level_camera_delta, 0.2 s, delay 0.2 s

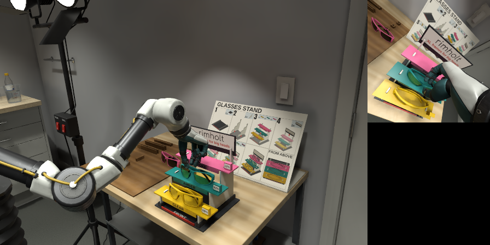R 1 414 819, -5 100 -6, 69 8 72, 17, tips 15 31 125, 24 63 126, 7 63 126, -10 40 66, -22 39 60. Base. Camera 582, -2 31 95, 100 5 0

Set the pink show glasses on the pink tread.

R446470554493504502502t500499500i500501500m500501500r500500500l500500500 B500500500
